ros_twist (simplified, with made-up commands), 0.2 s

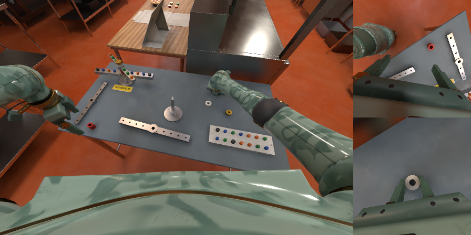R 642 -273 16, 41 -24 -88, -49 -87 1, 37. L 354 394 187, 0 -2 -100, 87 50 0, 110. Base. Camera 102 -2 618, 51 -1 -86, -3 -100 0

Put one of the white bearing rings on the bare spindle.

right_twist: {linear: {x: -0.008, y: 0.006, z: 0.081}, angular: {x: 0.00, y: 0.00, z: 0.00}}
right_gripper: {position: 0.027}
left_twist: {linear: {x: 0.000, y: 0.000, z: 0.000}, angular: {x: 0.00, y: 0.00, z: 0.00}}
left_gripper: {position: 0.110}
cmd_vel: {linear: {x: 0.000, y: 0.000}, angular: {z: 0.00}}
